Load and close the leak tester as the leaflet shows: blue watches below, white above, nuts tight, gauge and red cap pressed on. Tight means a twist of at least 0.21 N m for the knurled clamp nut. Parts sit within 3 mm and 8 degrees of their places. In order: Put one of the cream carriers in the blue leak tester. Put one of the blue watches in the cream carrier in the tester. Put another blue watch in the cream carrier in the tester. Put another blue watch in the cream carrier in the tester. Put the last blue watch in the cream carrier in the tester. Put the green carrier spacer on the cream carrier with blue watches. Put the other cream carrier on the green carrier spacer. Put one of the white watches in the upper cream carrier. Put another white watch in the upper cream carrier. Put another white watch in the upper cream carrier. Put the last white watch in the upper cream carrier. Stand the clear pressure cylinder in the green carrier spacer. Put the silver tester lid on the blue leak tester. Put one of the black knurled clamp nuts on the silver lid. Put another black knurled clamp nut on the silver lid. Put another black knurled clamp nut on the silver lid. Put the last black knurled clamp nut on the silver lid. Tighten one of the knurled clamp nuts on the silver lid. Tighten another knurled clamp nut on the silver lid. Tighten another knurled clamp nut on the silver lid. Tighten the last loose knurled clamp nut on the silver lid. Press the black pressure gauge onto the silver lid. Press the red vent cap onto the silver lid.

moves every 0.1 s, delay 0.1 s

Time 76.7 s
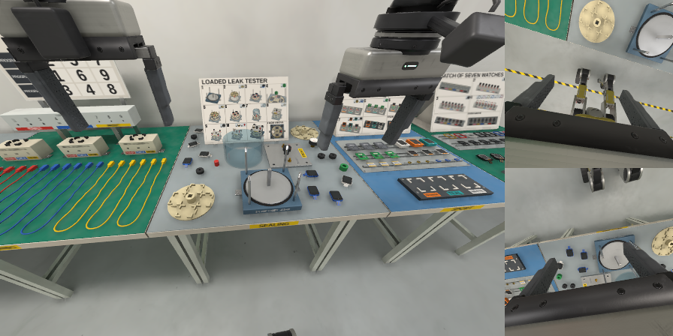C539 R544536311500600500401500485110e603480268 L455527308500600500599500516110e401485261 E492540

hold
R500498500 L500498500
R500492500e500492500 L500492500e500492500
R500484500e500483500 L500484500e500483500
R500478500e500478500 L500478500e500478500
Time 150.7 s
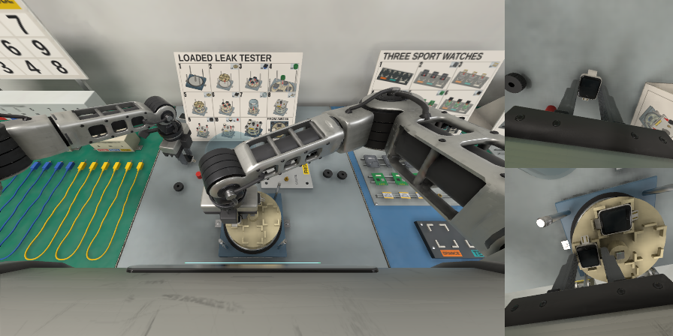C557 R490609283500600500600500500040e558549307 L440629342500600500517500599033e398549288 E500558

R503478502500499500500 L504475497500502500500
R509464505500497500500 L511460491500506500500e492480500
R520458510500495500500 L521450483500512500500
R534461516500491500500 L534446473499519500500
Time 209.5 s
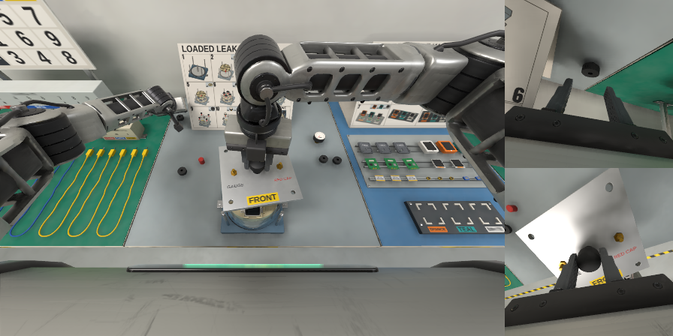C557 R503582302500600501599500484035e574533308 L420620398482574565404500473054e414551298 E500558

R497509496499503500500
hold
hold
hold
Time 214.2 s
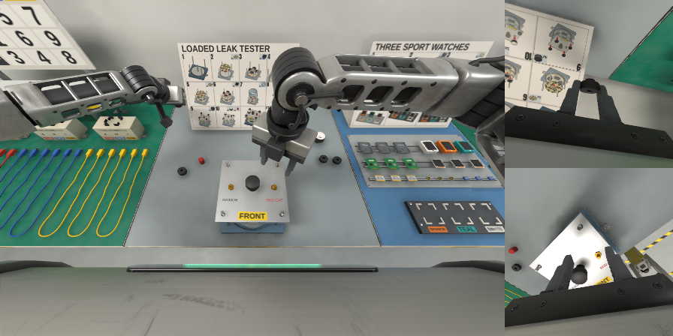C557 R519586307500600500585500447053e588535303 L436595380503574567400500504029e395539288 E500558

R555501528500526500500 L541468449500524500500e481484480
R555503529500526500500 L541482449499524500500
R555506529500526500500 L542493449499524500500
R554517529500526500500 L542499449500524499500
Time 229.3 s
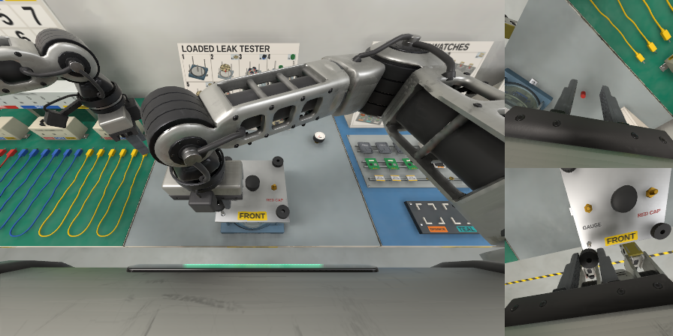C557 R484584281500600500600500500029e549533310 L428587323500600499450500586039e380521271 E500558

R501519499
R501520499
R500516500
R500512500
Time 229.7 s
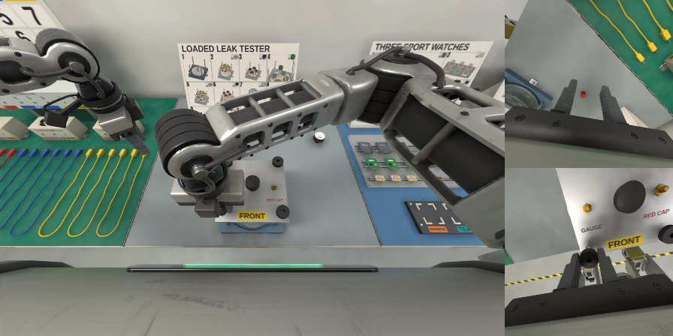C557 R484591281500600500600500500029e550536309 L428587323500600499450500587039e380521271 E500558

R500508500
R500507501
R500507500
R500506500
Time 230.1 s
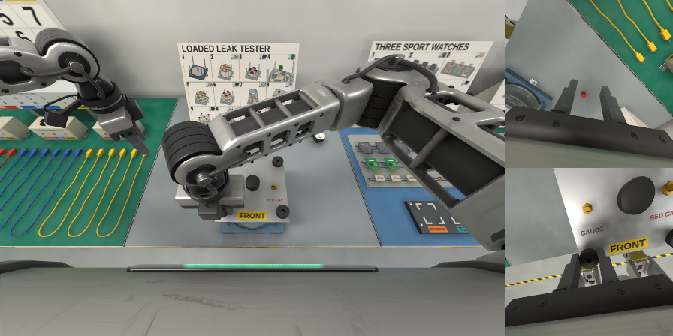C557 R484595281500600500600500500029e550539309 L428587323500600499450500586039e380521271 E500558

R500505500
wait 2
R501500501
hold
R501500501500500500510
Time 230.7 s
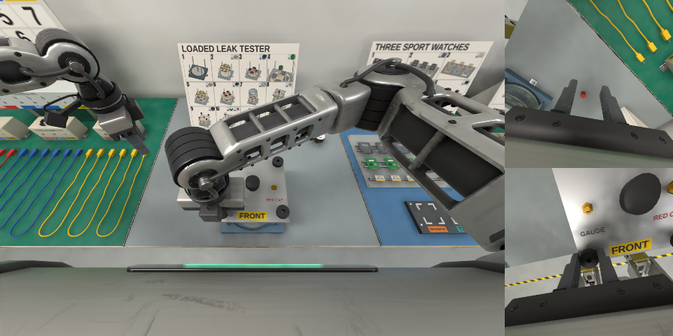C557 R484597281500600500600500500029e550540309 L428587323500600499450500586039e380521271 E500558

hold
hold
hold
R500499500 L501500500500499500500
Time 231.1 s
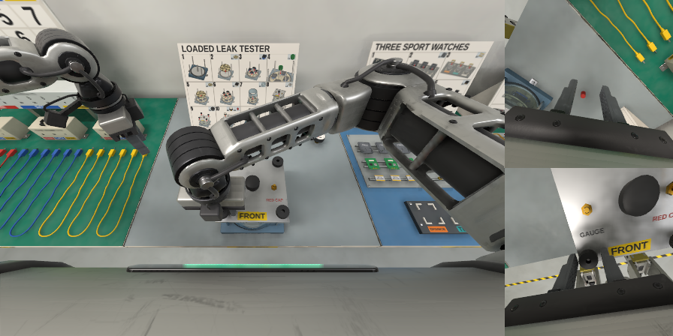C557 R484597281500600500600500500039e550540309 L428587323500600499450500586039e380521271 E500558

R500492500 L506500499500493500500
R502485500500501500500 L512500498500486500500
R509484499500506500500 L523500497500473500500
R520487499500513500500 L533500496500461500500e513496520
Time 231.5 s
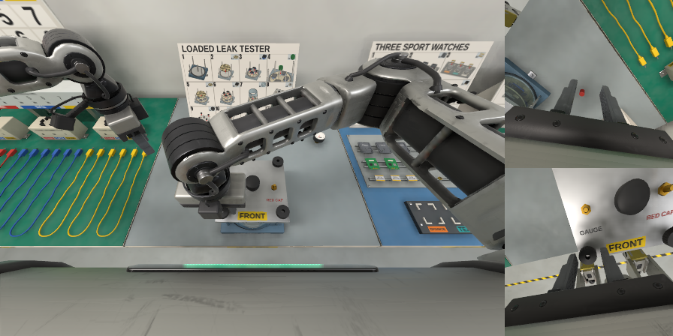C557 R485592281500600500600500498039e551538309 L432587322500600499436500577039e381521272 E500558

R536493500500523500500 L539500495501454500500e516494523
R549498500500530500500 L541500495501451500500
R555500499500534500500 L543500494500449499500
R554501499500535500500 L544500494500448499500
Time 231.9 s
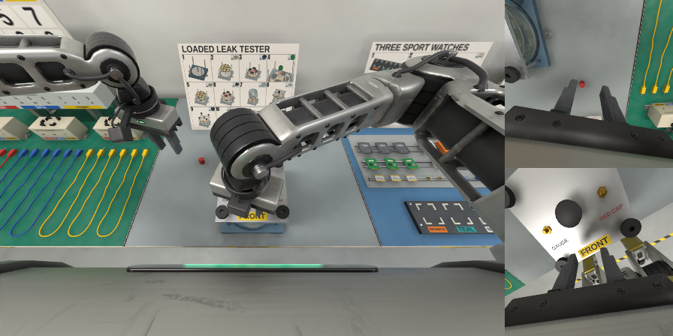C557 R502590281500600500593500462039e565537309 L449587320500600500402500518039e387519282 E500558

R543505499500528500500 L544499495500447500500e529497528
R529510499499519500500 L544500495500447500500e531496527
R515515500499509499500 L543500494500447500500e533496525
R505517500500503499500 L542501494500449500500
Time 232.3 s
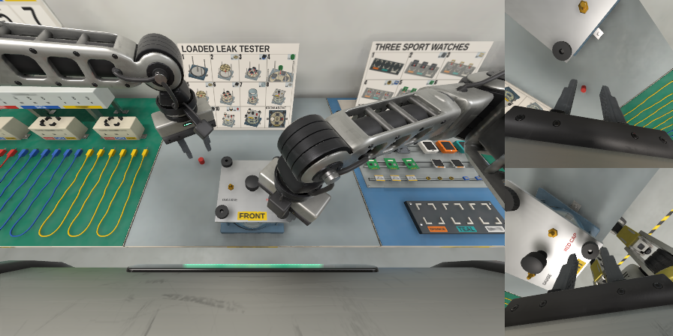C557 R518593281499600500572500431039e586540303 L469587318500600500418500443039e400518294 E500558

R500512500 L535509496500457500500
R500504500 L527519497500467499500
L516522498500480499500
L506519498500491500500
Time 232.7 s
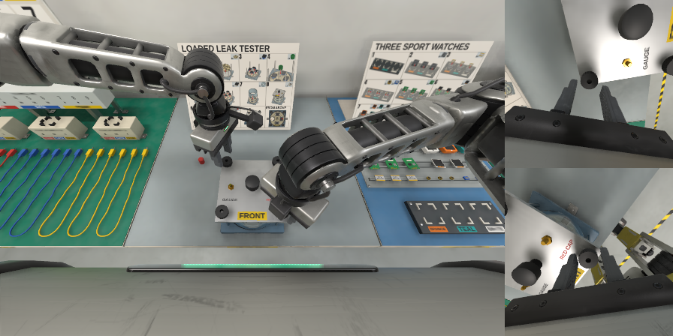C557 R519596281500600500572500430039e588542302 L483592316500600500463500407039e413520302 E500558

L502511500
L500504500
hold
hold
L500500500
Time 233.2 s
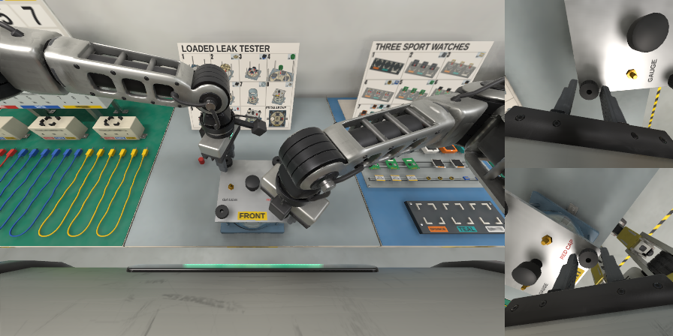C557 R519596281500600500572500430039e588542302 L484596316500600500467500406039e415523303 E500558

hold
hold
L500500500500500500478
hold
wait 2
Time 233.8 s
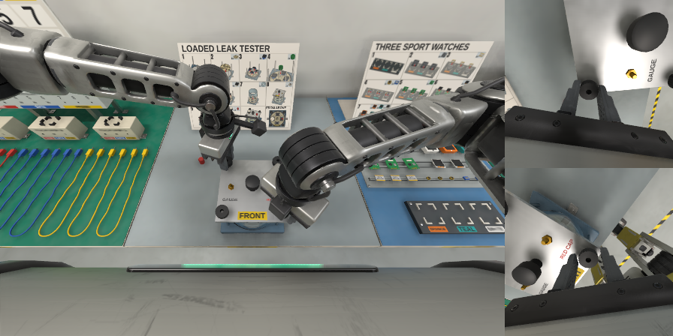C557 R519596281500600500572500430039e588542302 L484596316500600500467500406028e415523303 E500558

R500500500500488500500 L500500500500511500500
R499500501500465500500 L500500500500534500500
R499500501500448500500e498487504 L500500500500552500500e500496501
R500500500500442500500 L500500500500558500500
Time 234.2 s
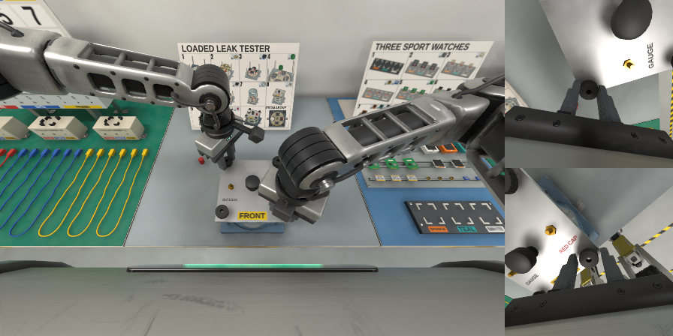C557 R519596281500600500591500459039e588541302 L484596315500600500438500422028e415523303 E500558

R500500500500441500500 L500500500500559500500
R500500500500441500500e498486503 L500500500500560500500
R500500500500441500500 L500500500500560500500
R500500500500440500500 L500500500500559500500e500496500
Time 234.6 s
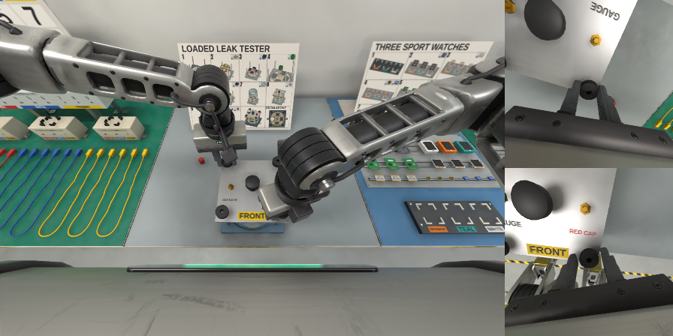C557 R519597281500600500589500545039e587535304 L484597315500600500400500500028e415522303 E500558

R500500500500440500500 L500500500500559500500
R500500500500441500500 L500500500500560500500
R500500500500441500500 L501500500500560500500
R500500500500441500500e496489502 L501500500500559500500e502497501
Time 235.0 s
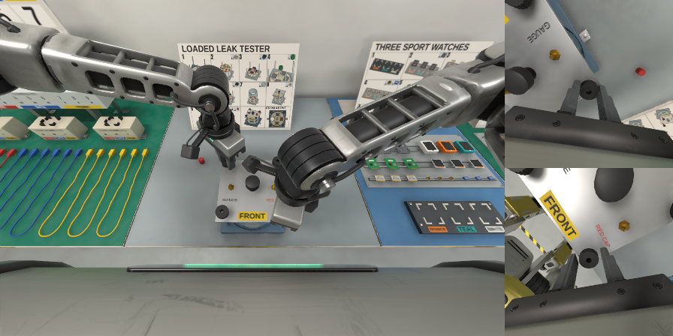C557 R519597281500600500520500598039e586530304 L484597315500600500438500579028e415521303 E500558

R500500500500441500500 L501500500500559500500
R500500500500441500500 L501500500500559500500
R501500500500441500500 L501500500500559500500
R500500500499440500500e496488501 L501500500500560500500
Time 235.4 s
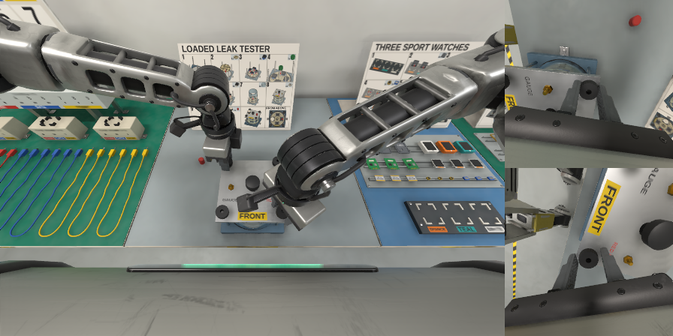C557 R519597281500600500436500577039e585526305 L484597316500600500522500597028e416521304 E500558

R500500500500440500500 L501500500500560500500
R500500500500441500500 L501500500500559500500e500496500
R501500500500441500500 L501500500500559500500
R500499500500441500500e497487501 L501500500500560500500
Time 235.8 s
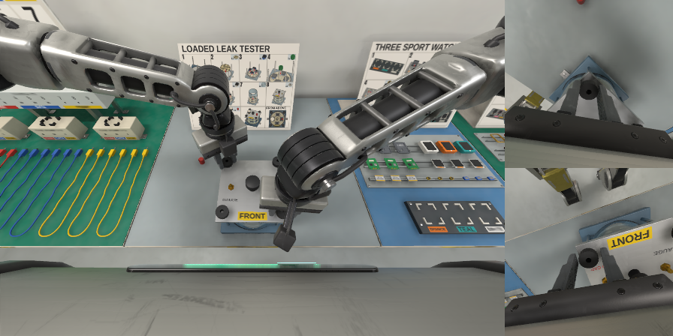C557 R519597281500600500400500497039e583521306 L484597316500600500590500543028e416520304 E500558

R500499500500441500500 L500500499500560500500
R500500500500441500500 L500500499500559500500
R500501500500441500500 L500500499500559500500
R500500500500441500500 L500500500500559500500e501497500
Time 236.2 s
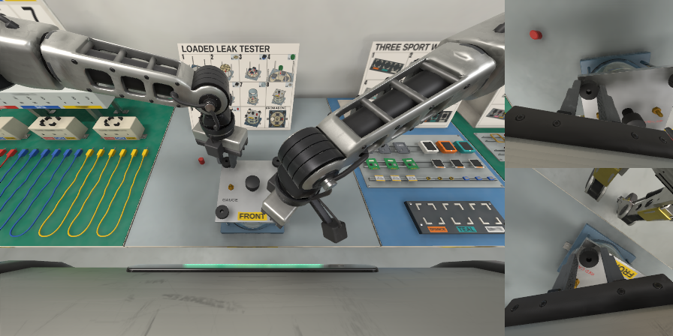C557 R519597281500600500440500420039e582517306 L484597316500600500590500456028e416520304 E500558

R500500500500452500479 L500500500500548500512
R500500500500475500500 L500500500500525500500
hold
hold
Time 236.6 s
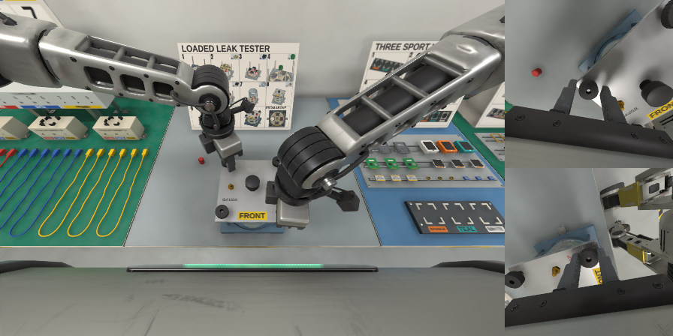C557 R519597281500600500491500400029e581514306 L484597316500600500553500415040e416519304 E500558

R500500500500511500500 L500500500501488500500
R500500500500535500500e501502500 L500500500500465500500
R500500500500553500500 L500500500500448500500
R500500500500558500500 L500500500500442500500
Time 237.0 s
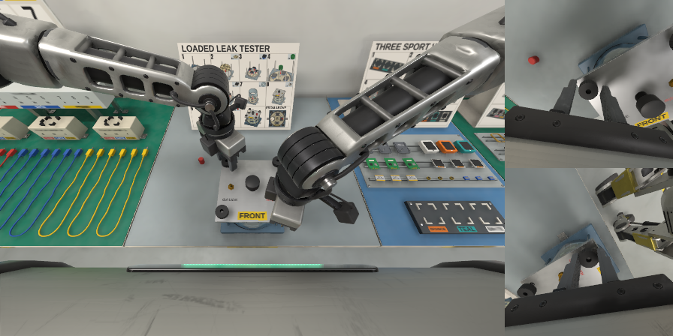C557 R519596281500600500458500409029e581515306 L484597316500600500579500438040e416519304 E500558

R500500500500559500500 L500500500500441500500e499499500
R500500500500559500500 L500500500500440500500
R500500500500559500500 L500500500500440500500
R500500500500559500500e501508499 L500501500500441499500
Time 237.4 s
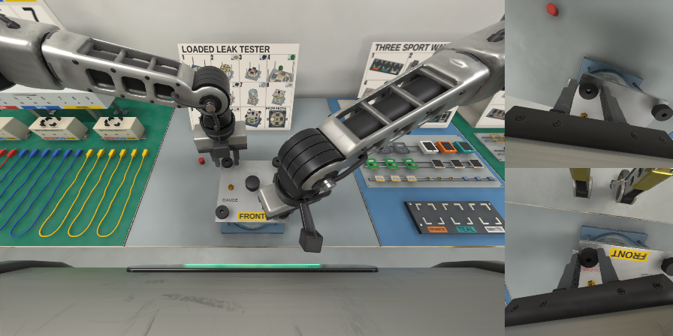C557 R519597281500600500403500476029e583520306 L484597315500600500597500523040e416520304 E500558

R500500500500560500500 L500500500500441499500e498499499
R500500500500560500500 L500499500500441500500
R500500500500559500500 L501499500500441500500
R499500500499559500500 L500501500500441500500
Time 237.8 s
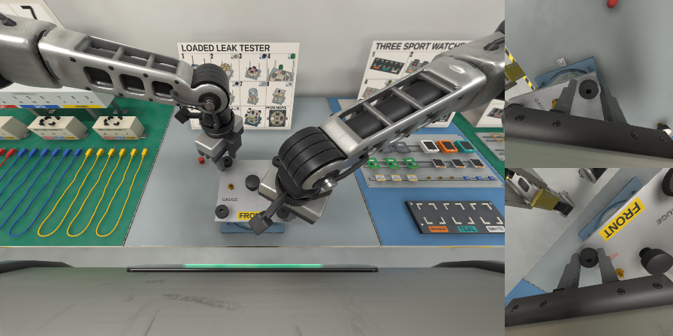C557 R519596281500600500421500561029e584523305 L484596316500600500543500590040e416519304 E500558

R499500500499559500500 L499501500500440500500
R499500500500560500500 L500500500500440500500e499499500
R499500500500560500500 L500500500500441500500
R499500500500559500500 L500500500500441500500
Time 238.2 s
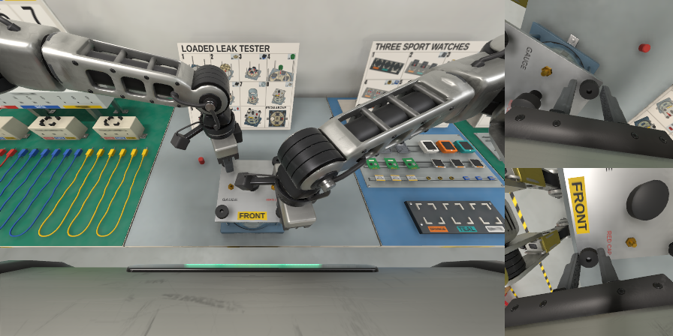C557 R519597281500600500499500600029e585529305 L484597316500600500455500590040e416521304 E500558

R499500500500559500500e503509499 L500500500500441500500
R499500500500559500500 L499500500501441500500
R499500501500559500500 L499500500501441500500e501500500
R499500501500560500500 L500500500500441499500
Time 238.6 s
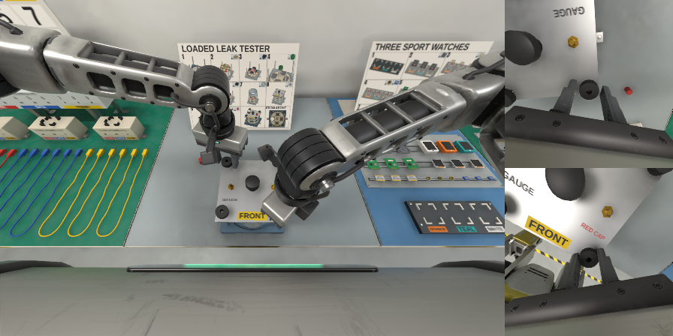C557 R519597281500600500577500564029e586533304 L484597315500600501402500521040e415522304 E500558

R499500501500560500500 L500500500500441499500
R500500501500559500500e502510497 L500501500500440500500e500501501
R500500501500559500500 L500500500500440500500
R500500501500560500500 L500500500500441500500
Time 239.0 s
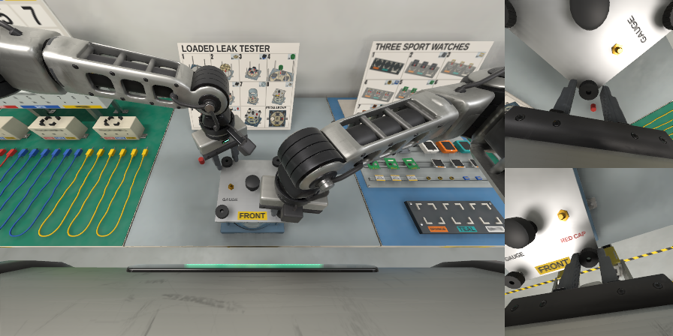C557 R519597281500600500598500479029e587538303 L484597315500600501423501436040e415522303 E500558

R500500501500548500511 L500500500499452500477
R500500501500525500500 L500500501500475500500
hold
L500500500500500500500
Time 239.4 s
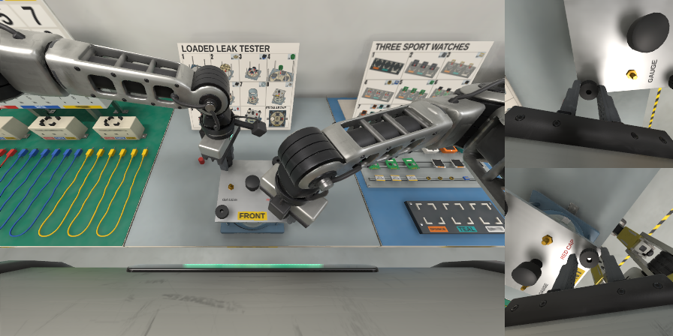C557 R519597281500600500572500430040e588543301 L484597315500600500468500405028e415523303 E500558

R500500499500488500500e499494502 L500500500500512500500
R500500500500465500500 L500500500500535500500e500497500
R500500500500447500500 L500500500500553500500
R500500500500441500500 L500500500500558500500
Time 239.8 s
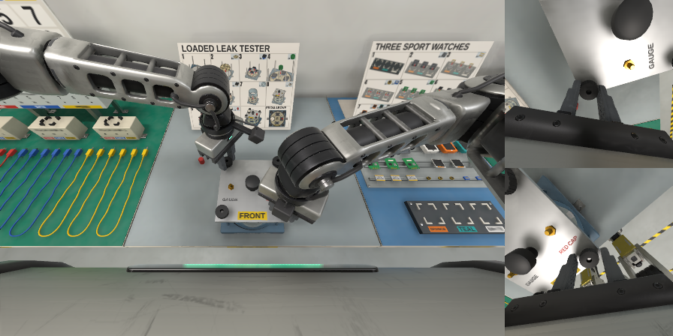C557 R519597281500600500591500459040e588540302 L484597315500600500437500422028e415523303 E500558

R500500500500441500500e498487503 L500500500500559500500e501496500
R500500500500441500500 L500500500500560500500
R500500500500441500500 L500500501500560500500
R500500500500441500500 L500500501500559500500
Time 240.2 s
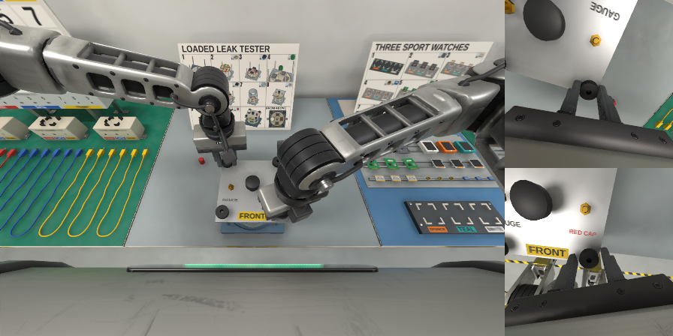C557 R519597281500600500589500546040e587536304 L484597315500600500400500501028e415522303 E500558

R500500500500440500500e498485503 L500500501500559500500e503497500
R500500500500440500500 L501500501500559501500
R500500500499441500500 L501500500501559500500
R500500500499441500500 L501500500501560500500
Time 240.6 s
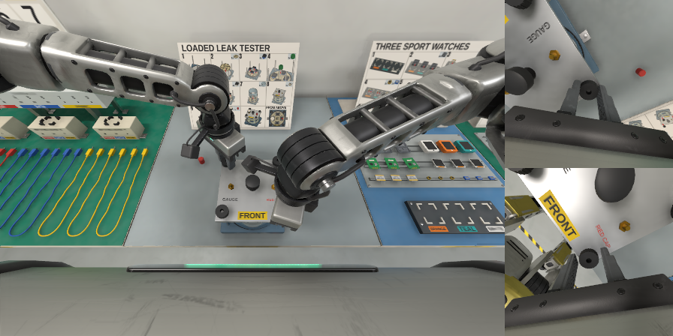C557 R519597281500600500519500598040e586530305 L484596315500600500438500578028e416521304 E500558

R500500500500441500500 L501500500500560500500e503497501
R500500500500441500500 L501500500500559500500
R501500500500441500500 L501500500500559500500
R500500500500441500500e499488502 L501500500500560500500
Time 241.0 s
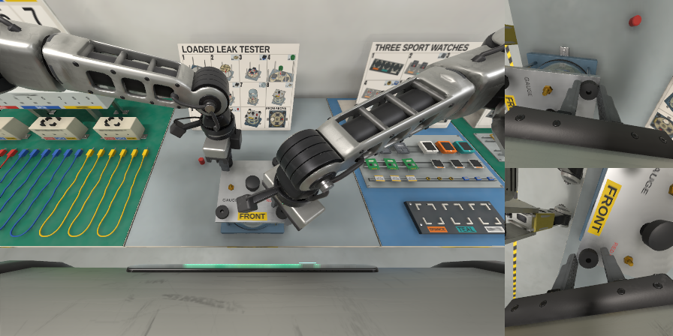C557 R519597281500600500436500577040e584526305 L483597316500600500522500597028e416521304 E500558

R500499500500441500500 L501500500500560500500
R500500500500441500500 L501500500500559500500
R500500500499440500500 L501500499500559500500
R500500500499440500500 L501500499500560500500
